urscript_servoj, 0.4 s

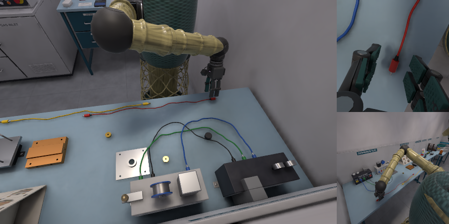R joints 109 2 75 124 -98 -76 27, 461 217 66, 32 3 -95, -94 -10 -32, 50. Torso joints 609. Base. Camera 1010 -97 692, -56 8 -82, 10 99 3
servoj([1.9093, 0.0280, 1.3143, 2.1606, -1.7191, -1.3295, 0.4748])
rq_move(142)
set_torso([0.609])
set_base([0.000, 0.000, 0.0000])

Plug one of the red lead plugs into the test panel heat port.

servoj([1.8709, 0.0071, 1.2644, 2.1450, -1.7737, -1.3125, 0.5060])
rq_move(218)
set_base([0.000, 0.000, -0.0001])
